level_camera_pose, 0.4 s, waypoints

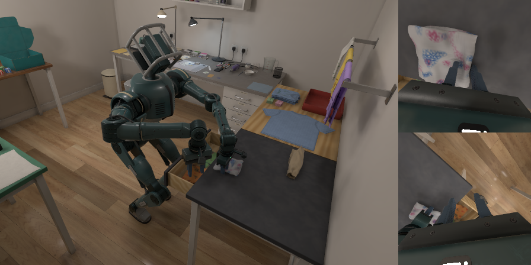R 30 674 695, 1 100 0, -91 1 -41, 44. L 183 817 870, 7 99 11, -52 13 -85, 29. Base. Camera 1592, 4 57 82, 100 -6 0
R507669424501600500409501459044 L546704468507599511448513415029 B500500500

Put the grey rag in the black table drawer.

R508669424501600500409501459044 L547705469509598516449518416022
